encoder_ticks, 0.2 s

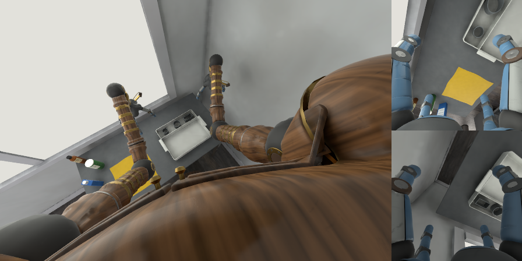R joints -3 25 22 86 -10 -109 -109, 692 -380 267, 0 0 -100, 3 100 0, 195, tips 0 -108 179, 108 0 179, 0 108 179, -108 0 179. L joints -22 19 22 98 -8 -116 85, 651 189 290, 0 0 -100, -6 -100 0, 195, tips 0 109 179, 108 0 179, 0 -108 179, -109 0 179. Torso joints 666. Base. Camera 94 -23 1087, 38 -15 -91, -36 -93 0
2013,2336,2300,3023,1936,807,812,195,0,-108,179,108,0,179,0,108,179,-108,0,179,1792,2267,2296,3161,1958,734,3012,195,0,109,179,108,0,179,0,-108,179,-109,0,179,666,0,0,2048

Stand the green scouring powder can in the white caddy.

2012,2383,2304,2979,1918,808,874,177,0,-97,179,97,0,179,0,97,179,-97,0,179,1835,2247,2280,3172,1970,739,2857,175,0,97,179,96,0,179,0,-96,179,-97,0,179,666,0,0,2048
